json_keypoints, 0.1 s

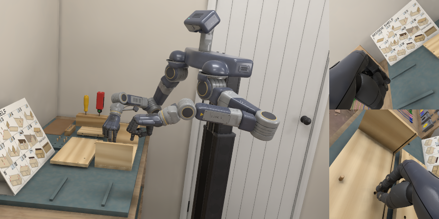R 430 -108 78, 0 0 -100, 48 88 0, 0, tips 15 38 124, 23 49 125, 6 54 126, -10 40 64, -21 39 57. L 443 310 256, 39 -14 -91, -86 31 -42, 0, tips 21 -44 80, 18 -48 125, 6 -44 74, -10 -40 66, -22 -39 60. Base. Camera 749 1420 678, -34 -90 -25, -94 33 10
{"right": {"points": [430.8, -108.5, 198.4, 425.4, -117.2, 78.4, 434.9, -99.6, 78.4], "thumb": [14.9, 37.9, 124.4], "index": [23.0, 48.5, 125.1], "middle": [6.5, 54.4, 126.1], "ring": [-9.6, 39.9, 64.0], "little": [-20.8, 39.2, 57.5]}, "left": {"points": [395.9, 327.5, 364.9, 434.4, 313.5, 251.6, 451.5, 307.4, 260.0], "thumb": [21.3, -44.2, 80.2], "index": [17.6, -47.8, 124.6], "middle": [6.2, -43.6, 74.2], "ring": [-9.9, -40.1, 66.3], "little": [-22.2, -38.7, 59.7]}, "base": [0.0, 0.0, 0.000]}

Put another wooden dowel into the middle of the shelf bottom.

{"right": {"points": [430.7, -106.6, 197.2, 425.4, -117.0, 77.3, 434.9, -99.4, 77.1], "thumb": [15.3, 39.4, 123.7], "index": [24.0, 51.3, 125.1], "middle": [6.4, 52.8, 125.0], "ring": [-9.7, 40.0, 64.5], "little": [-20.5, 39.2, 57.3]}, "left": {"points": [395.6, 327.4, 365.1, 434.1, 313.6, 251.8, 451.2, 307.5, 260.1], "thumb": [21.2, -44.4, 80.3], "index": [17.3, -48.3, 124.3], "middle": [6.5, -43.7, 74.8], "ring": [-9.9, -40.1, 66.2], "little": [-21.7, -38.9, 59.8]}, "base": [0.0, 0.2, 0.000]}
